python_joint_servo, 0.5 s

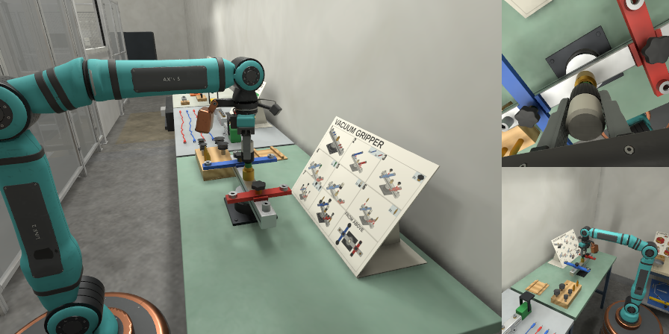R joints 18 -5 96 0 89 -158, 581 -170 196, 0 0 -100, -65 -76 0, 37. Camera 89 -813 513, 56 72 -41, 78 -62 -2
arm.servo_j([0.317, -0.083, 1.671, 0.002, 1.552, -2.756])
arm.gripper.move(0.037)

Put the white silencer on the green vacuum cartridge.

arm.servo_j([0.320, -0.084, 1.683, 0.002, 1.542, -2.759])
arm.gripper.move(0.027)
